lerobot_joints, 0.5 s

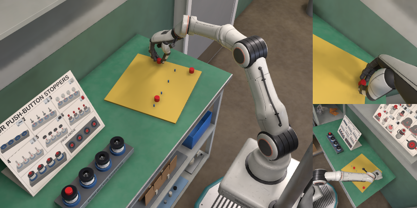R joints 27 37 76 20 40 -57, 775 -263 43, 4 1 -100, 100 0 4, 18, tips 22 46 177, 34 85 178, 9 86 178, -14 57 87, -29 56 78. Torso joints 373. Base. Camera 15 884 1201, 38 -56 -74, -83 -56 0
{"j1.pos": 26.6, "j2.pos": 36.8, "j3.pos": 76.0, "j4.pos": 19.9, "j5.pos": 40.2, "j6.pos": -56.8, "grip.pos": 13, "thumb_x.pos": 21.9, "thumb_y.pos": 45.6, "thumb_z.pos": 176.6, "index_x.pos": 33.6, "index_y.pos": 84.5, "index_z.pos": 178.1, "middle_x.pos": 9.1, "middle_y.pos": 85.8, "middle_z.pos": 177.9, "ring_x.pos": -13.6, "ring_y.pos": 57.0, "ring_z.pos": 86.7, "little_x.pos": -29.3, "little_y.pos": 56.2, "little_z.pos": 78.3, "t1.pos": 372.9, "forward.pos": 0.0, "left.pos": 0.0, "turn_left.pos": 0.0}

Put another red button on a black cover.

{"j1.pos": 23.4, "j2.pos": 29.0, "j3.pos": 77.5, "j4.pos": 12.2, "j5.pos": 45.2, "j6.pos": -48.9, "grip.pos": 2, "thumb_x.pos": 21.9, "thumb_y.pos": 54.6, "thumb_z.pos": 174.5, "index_x.pos": 33.1, "index_y.pos": 81.0, "index_z.pos": 176.7, "middle_x.pos": 9.1, "middle_y.pos": 81.8, "middle_z.pos": 176.9, "ring_x.pos": -14.1, "ring_y.pos": 59.7, "ring_z.pos": 81.3, "little_x.pos": -30.1, "little_y.pos": 58.1, "little_z.pos": 73.6, "t1.pos": 372.9, "forward.pos": 0.1, "left.pos": 0.2, "turn_left.pos": 0.0}
